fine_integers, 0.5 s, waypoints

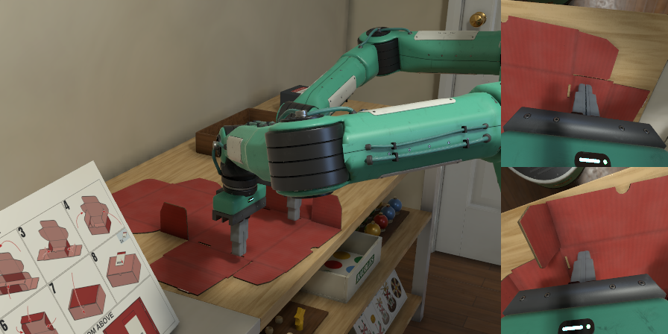R 537 72 29, 1 0 -100, 15 99 0, 0. L 563 284 37, 0 0 -100, 15 99 0, 0. Base. Camera 19 1403 664, 40 -85 -35, -90 -43 2
53721,7180,2938,2281,31275,-19,0,56279,28443,3669,2321,31281,-54,0,0,0,0

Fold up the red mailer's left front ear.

53740,7126,2962,2275,31270,8,2,52891,35331,2998,2322,31310,-4,500,13,-5,2
